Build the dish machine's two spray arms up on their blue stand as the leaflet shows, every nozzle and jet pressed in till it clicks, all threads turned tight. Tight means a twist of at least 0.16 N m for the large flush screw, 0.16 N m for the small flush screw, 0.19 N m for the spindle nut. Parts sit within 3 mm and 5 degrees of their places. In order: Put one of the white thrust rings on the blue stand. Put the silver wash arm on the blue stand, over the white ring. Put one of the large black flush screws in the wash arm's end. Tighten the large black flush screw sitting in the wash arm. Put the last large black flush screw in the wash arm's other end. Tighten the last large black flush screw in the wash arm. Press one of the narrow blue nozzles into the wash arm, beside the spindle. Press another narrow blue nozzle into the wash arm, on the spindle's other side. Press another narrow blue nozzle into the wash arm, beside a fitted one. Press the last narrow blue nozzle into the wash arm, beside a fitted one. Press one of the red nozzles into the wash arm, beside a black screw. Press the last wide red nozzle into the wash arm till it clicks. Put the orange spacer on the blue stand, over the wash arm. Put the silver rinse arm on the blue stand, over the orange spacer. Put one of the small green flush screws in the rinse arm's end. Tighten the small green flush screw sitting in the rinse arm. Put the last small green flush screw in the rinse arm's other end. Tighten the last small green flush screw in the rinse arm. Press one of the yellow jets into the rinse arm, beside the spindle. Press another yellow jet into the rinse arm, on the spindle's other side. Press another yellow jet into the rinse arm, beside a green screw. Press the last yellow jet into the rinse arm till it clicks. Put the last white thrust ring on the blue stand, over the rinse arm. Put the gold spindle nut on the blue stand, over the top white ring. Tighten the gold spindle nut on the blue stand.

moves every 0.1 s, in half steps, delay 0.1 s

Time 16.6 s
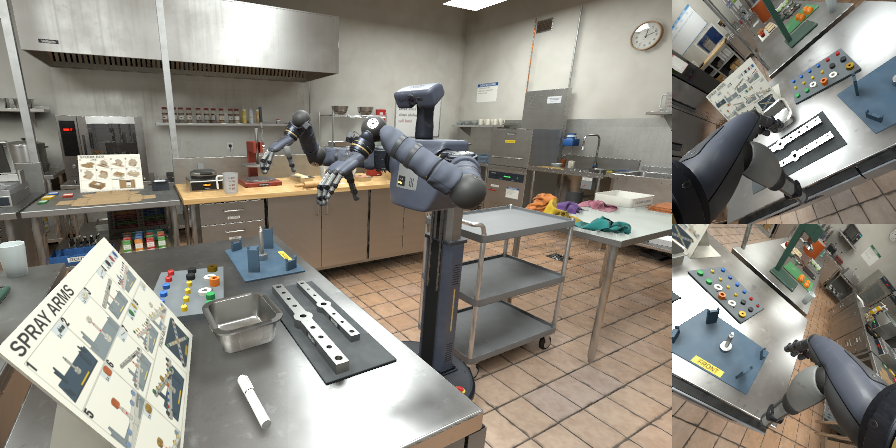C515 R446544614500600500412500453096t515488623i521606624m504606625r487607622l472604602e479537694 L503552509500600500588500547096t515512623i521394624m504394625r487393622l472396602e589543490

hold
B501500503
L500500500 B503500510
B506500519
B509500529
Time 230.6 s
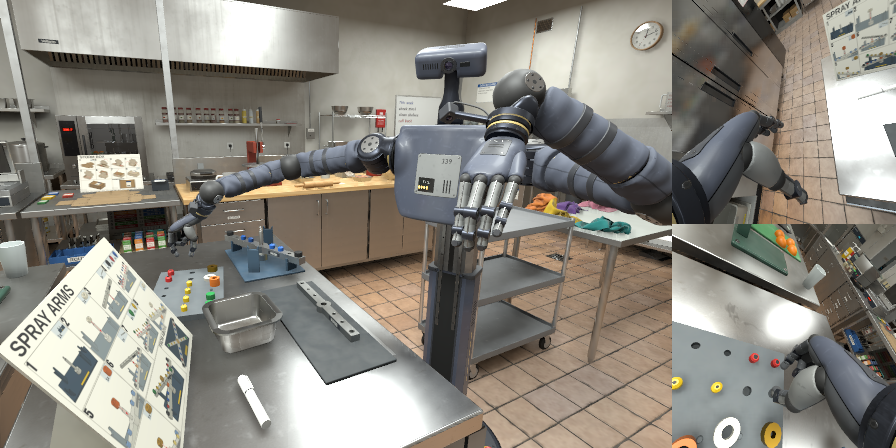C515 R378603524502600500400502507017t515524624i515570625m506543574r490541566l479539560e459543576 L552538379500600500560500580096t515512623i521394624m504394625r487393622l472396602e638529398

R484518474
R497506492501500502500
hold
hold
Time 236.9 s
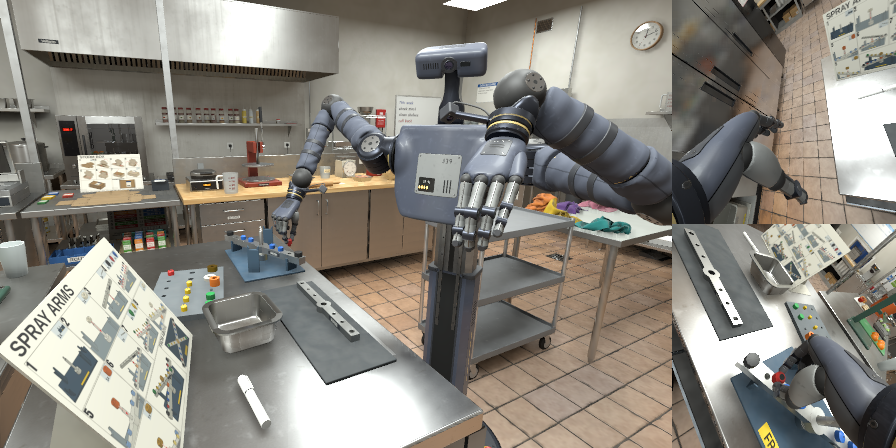C515 R461596550500600500449500414007t515531624i516561625m506545563r490543556l478542551e499485612 L552538379500600500560500580096t515512623i521394624m504394625r487393622l472396602e638529398

R500508493
R501508494
R503508493
R501508494
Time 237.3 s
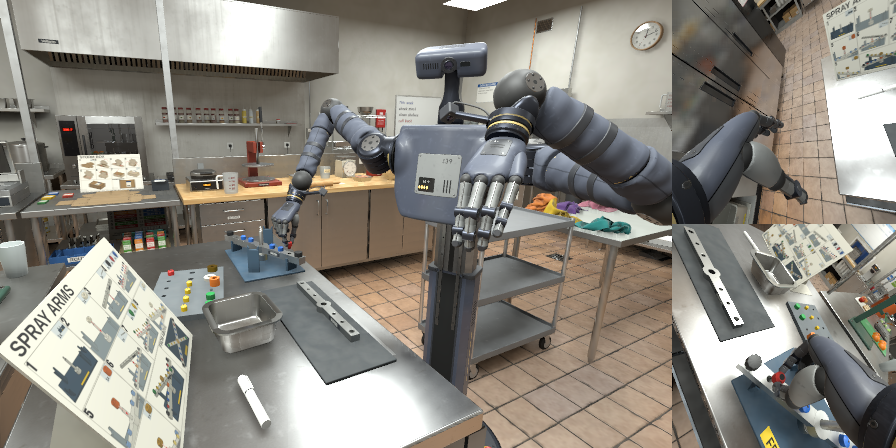C515 R462598548500600500449500414007t515531624i516561625m506545563r490543556l478542551e498489614 L552538379500600500560500580096t515512623i521394624m504394625r487393622l472396602e638529398

R501508494
R500510497
R502510499
R500510500
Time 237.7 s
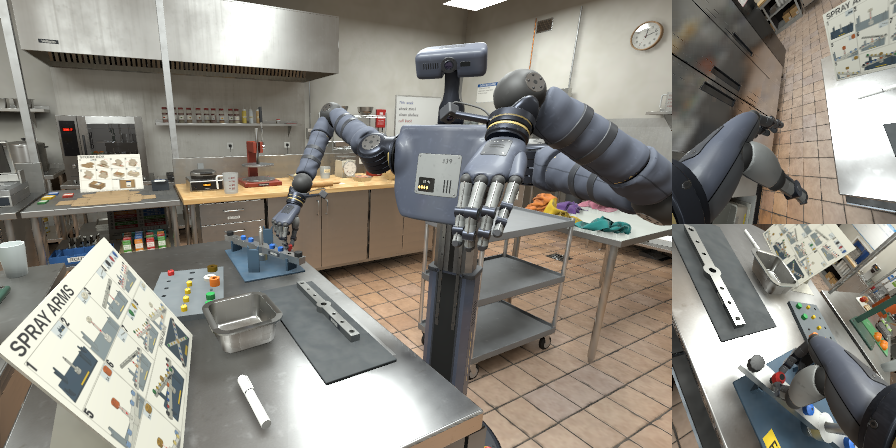C515 R462600547500600500449500414007t515531624i516561625m506545563r490543556l478542551e498492615 L552538379500600500560500580096t515512623i521394624m504394625r487393622l472396602e638529398

R500510500
R500510500
R500508500t503514496
R500506500
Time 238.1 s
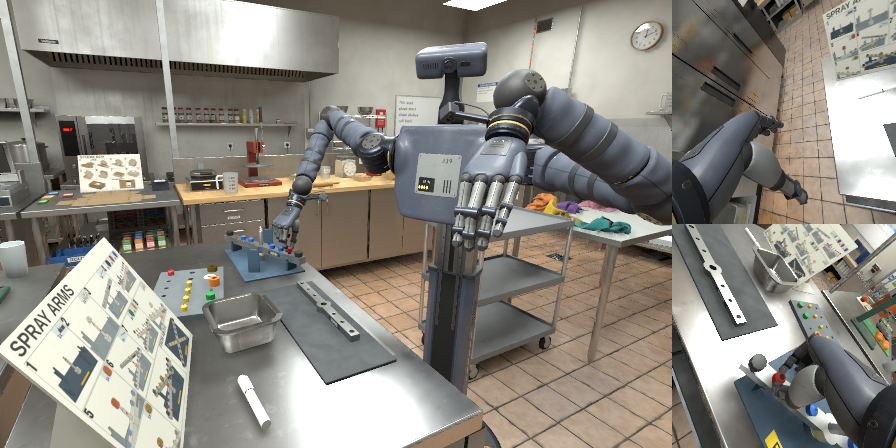C515 R462602547500600500449500414007t515531624i516561625m506545563r490543556l478542551e498495616 L552538379500600500560500580096t515512623i521394624m504394625r487393622l472396602e638529398

hold
hold
Rt503517495i503483494
Rt503524491i504477490
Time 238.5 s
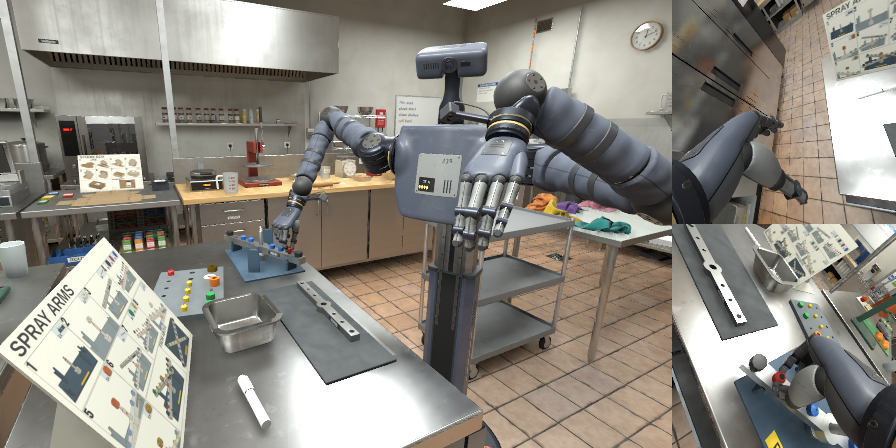C515 R462602547500600500449500414006t515531624i516560625m506545563r490543556l478542551e497495616 L552538379500600500560500580096t515512623i521394624m504394625r487393622l472396602e638529398

R500506503t504525491i505476490
R501510502i503475489
R500512500t506524491
R498514501
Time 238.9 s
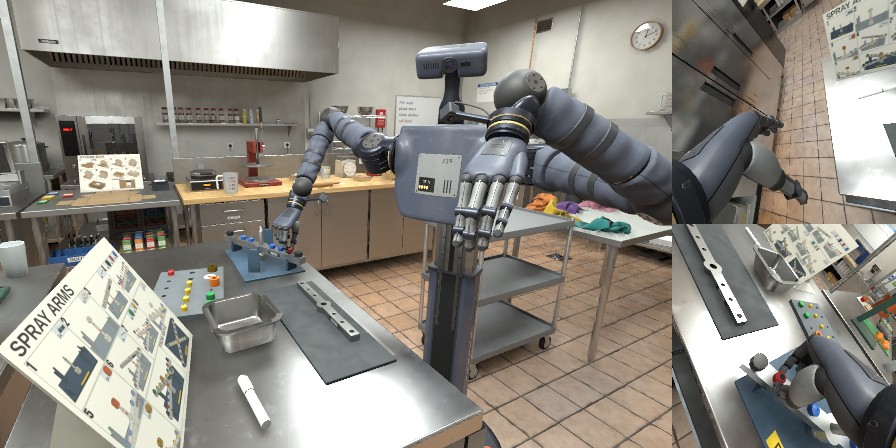C515 R462603547500600500449500414006t515532624i516560625m506545563r490543556l478542551e497496616 L553538379500600500560500580096t515512623i521394624m504394625r487393622l472396602e638529398

R500518503
R498520501
R498522501
R500520503t503525491
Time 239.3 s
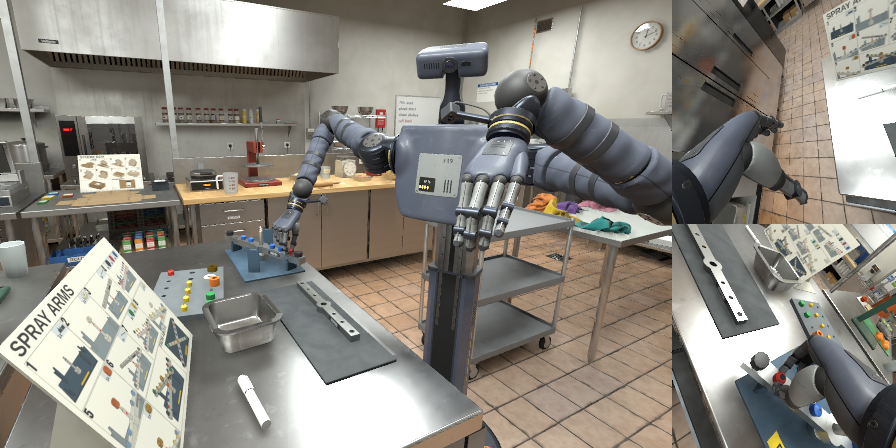C515 R462604547499600500449499414006t515531624i516559625m506545563r490543556l478542551e497498617 L553538379500600500560500580096t515512623i521394624m504394625r487393622l472396602e638529398

R497502500500500500500
R498500501
hold
hold
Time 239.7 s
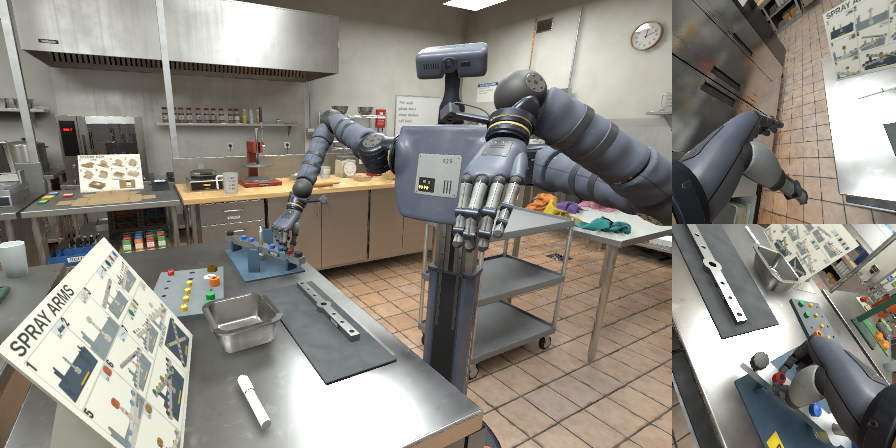C515 R461604547499600500449499414006t515531624i516560625m506545563r490543556l478542551e498498617 L552538379500600500560500580096t515512623i521394624m504394625r487393622l472396602e638529398

hold
hold
R501504502500500497500t502522492i504479491
R501504502500502497500t501509497i502491497
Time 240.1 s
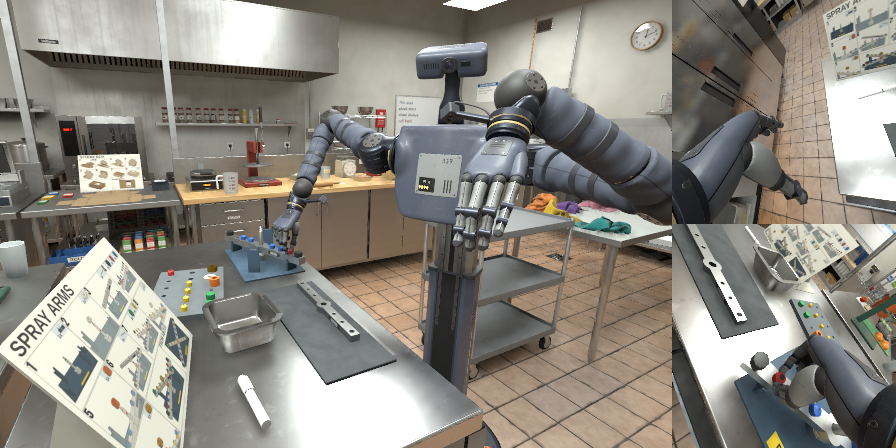C515 R462604547500600500449500414006t515532624i516560625m506545563r490543556l478542551e497497617 L552538379500600500560500580096t515512623i521394624m504394625r487393622l472396602e638529398

R501504502502504499500t500499500i500501500
Rt500498500i499502500
R501502502500502500500t500497500i499503500
R500498500500504500500t501496500i500503500
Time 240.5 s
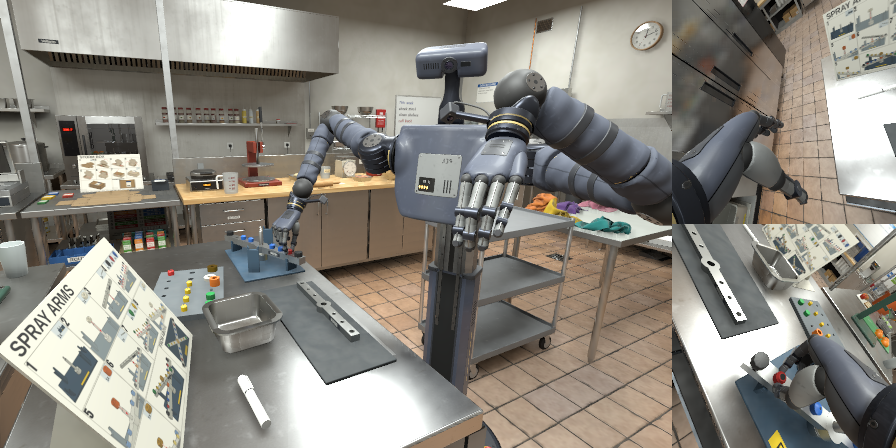C515 R462604547500600500447500415010t514529624i515563625m506545563r490543556l478542551e498498617 L552538379500600500560500580096t515512623i521394624m504394625r487393622l472396602e638529398

R497476500t501495500i500506500m500498503r500500503l500499503
R489452498500504500500m500499503r500499503
R462444495500512500500m500499507r500498507l501498506
R434448490500522500500m500500506r500499504l500499504
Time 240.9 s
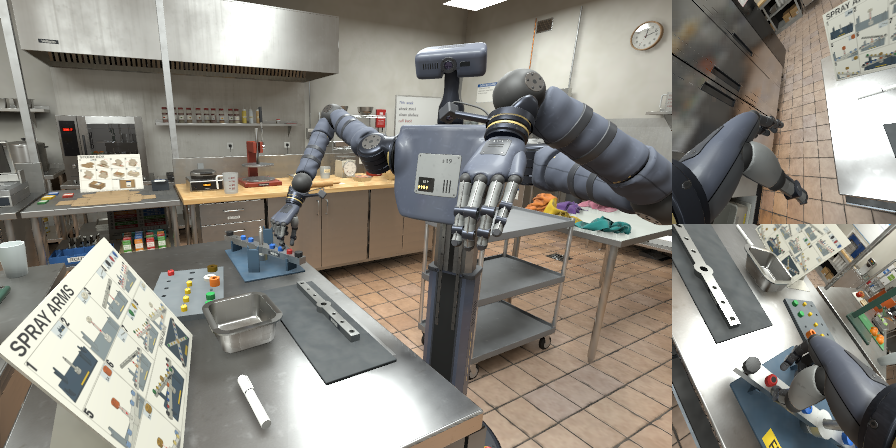C515 R456594546500600500441500419017t515525624i515569625m506544568r490541561l478540555e498490614 L552538379500600500560500580096t515512623i521394624m504394625r487393622l472396602e638529398

R412462489500528500500m500500504l500500503
R400474489500530500500m500500502r500500502l500500502
R397486489500532500500m500500502
R397496489500532500500r500500502
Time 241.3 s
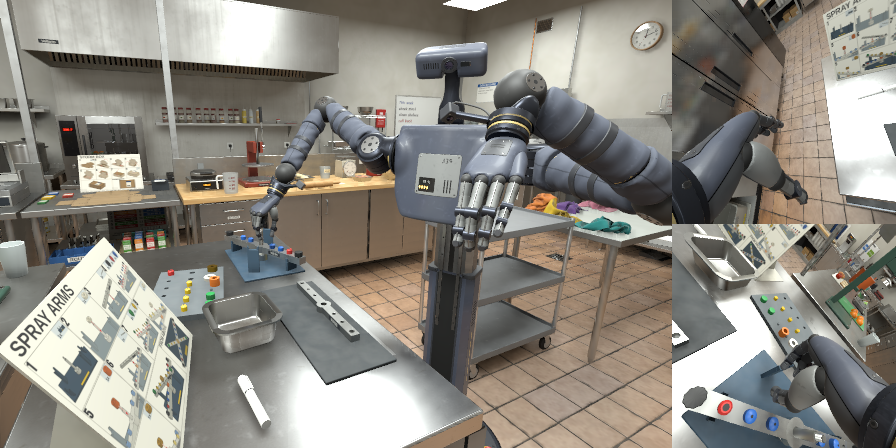C515 R437590543501600501426501433017t515524624i515569625m506543571r490541563l478540558e490488607 L552538379500600500560500580096t515512623i521394624m504394625r487393622l472396602e638529398

R398500486501532502500m500500502r500500502l501500501
R398500486501534502500m500500502r500500502
R396500487500532503500m500500502
R394502488501532502500r500499501l500499501
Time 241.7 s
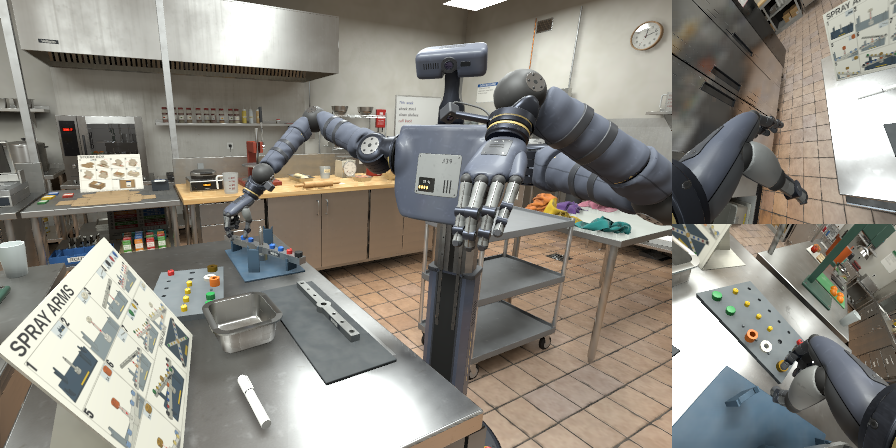C515 R415590540501600500412501453017t515524624i515569625m507543573r490541565l479540559e479498604 L552538379500600500560500580096t515512623i521394624m504394625r487393622l472396602e638529398

R396510487501532502500
R399520488501532502500
R403534490501530502500
R405544490501528502500
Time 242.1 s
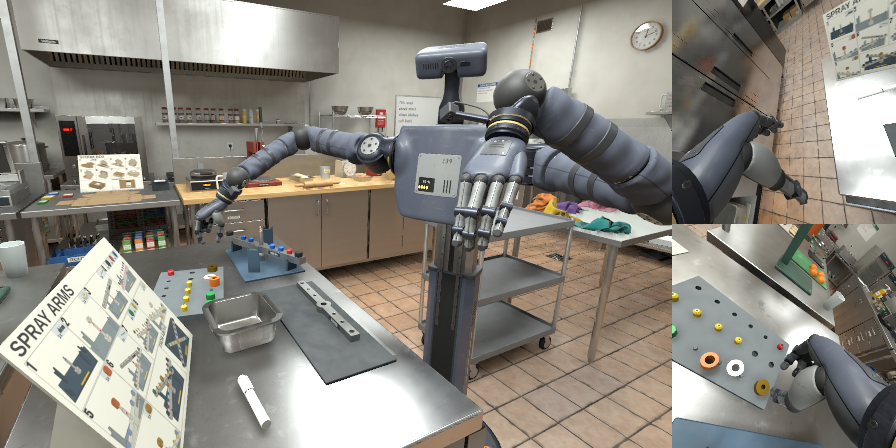C515 R393594536502600500403502475017t515524624i515569625m507543574r490540566l478539559e468516597 L552538379500600500560500580096t515512623i521394624m504394625r487393622l472396602e638529398

R409550488502528503500
R414550489502528503500
R427544490501522502500
R444534493502516503500
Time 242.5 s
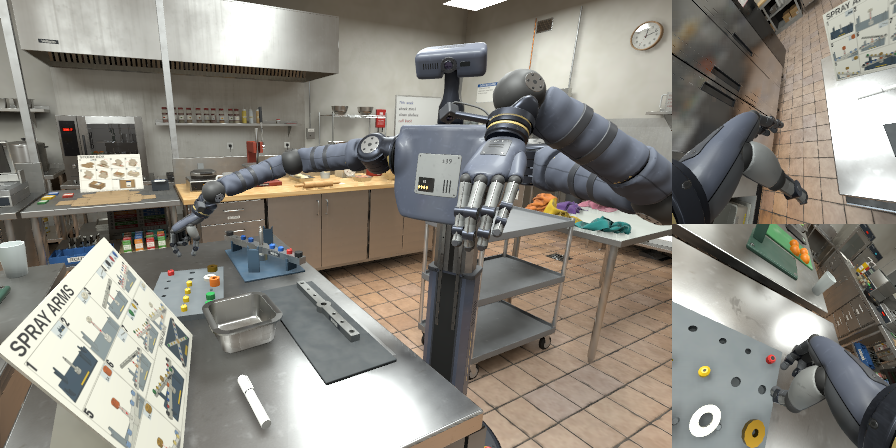C515 R375605533503600500400503494017t515524624i515569625m507543574r490540566l478539559e461537583 L552538379500600500560500580096t515512623i521394624m504394625r487393622l472396602e638529398

R468518496502510503500
R489504498
hold
hold
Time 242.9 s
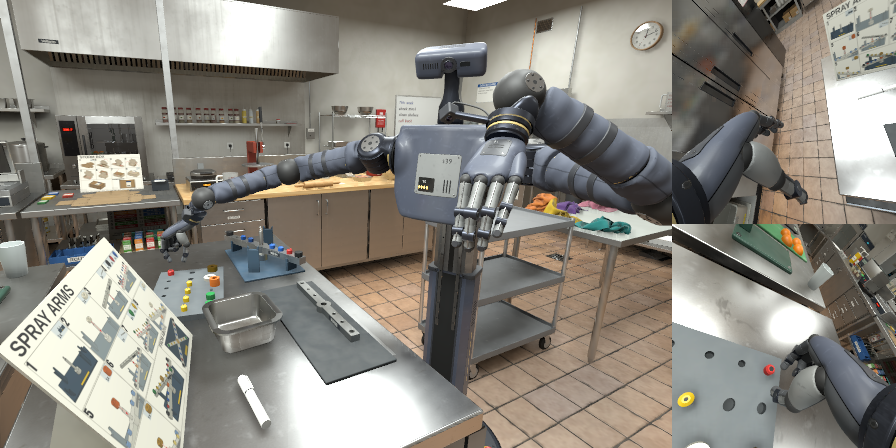C515 R371607533501600500400501499017t515524624i515569625m507543574r490540566l478539559e460541578 L552538379500600500560500580096t515512623i521394624m504394625r487393622l472396602e638529398

R488510496
R476522490
R475530488e491518462
R483532493
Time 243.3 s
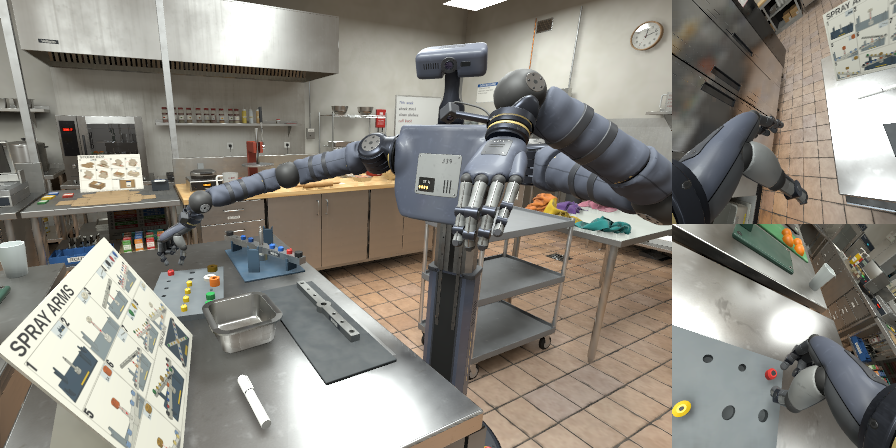C515 R367611531502600500400502499017t515524624i515569625m507543574r490540566l478539559e458544572 L552538379500600500560500580096t515512623i521394624m504394625r487393622l472396602e638529398

R490528497
R497524500
R501514502
hold
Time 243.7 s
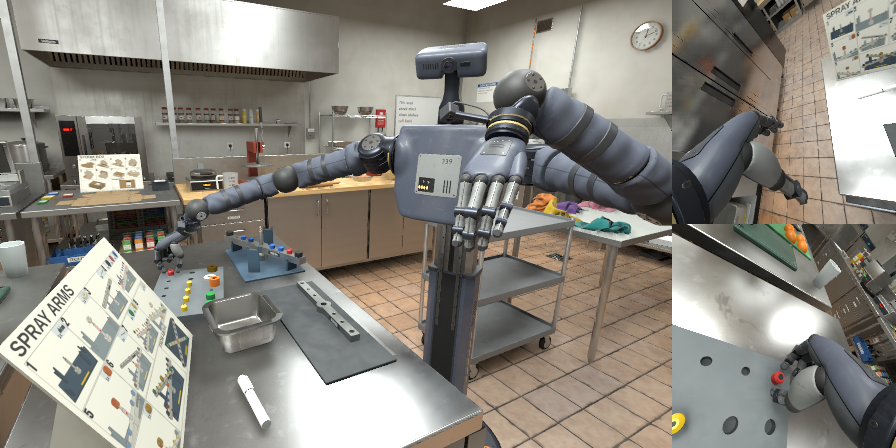C515 R366616531501600500400501499017t515524624i515569625m507543574r490540566l478539559e458547569 L552538379500600500560500580096t515512623i521394624m504394625r487393622l472396602e638529398

hold
hold
R498498501t500503500i500496500
R497498500
hold
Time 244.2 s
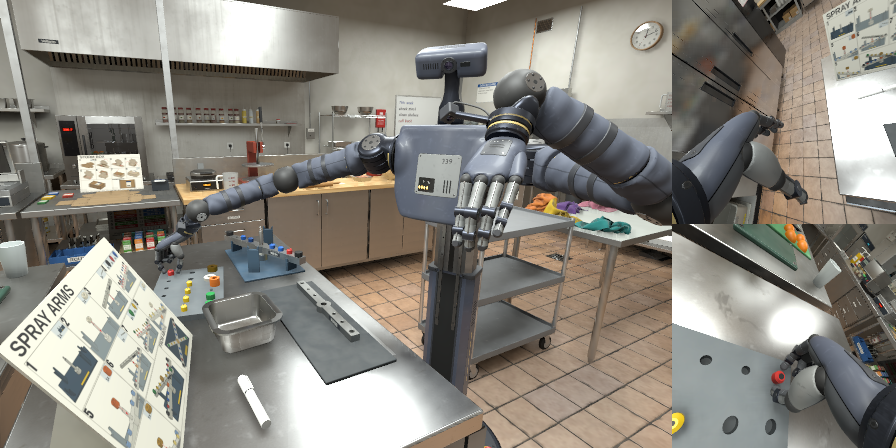C515 R366616530501600500400501499013t515527624i515566625m507543574r490540566l478539559e458547569 L552538379500600500560500580096t515512623i521394624m504394625r487393622l472396602e638529398

Rt500503500i500496500
Ri500496500
Ri500496500
Rt499503500i500496500
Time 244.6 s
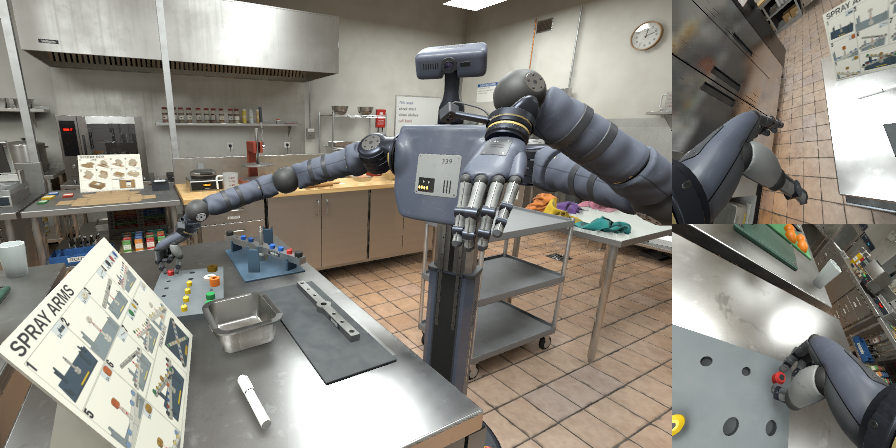C515 R366616530501600500400501499009t516529624i515563625m507543574r490540566l478539559e458547569 L552538379500600500560500580096t515512623i521394624m504394625r487393622l472396602e638529398

Ri500496500
Rt500499500i500499500
Rt501504499i501494498r500500499
Rt502511497i502489496m500500497r500500497l501500497
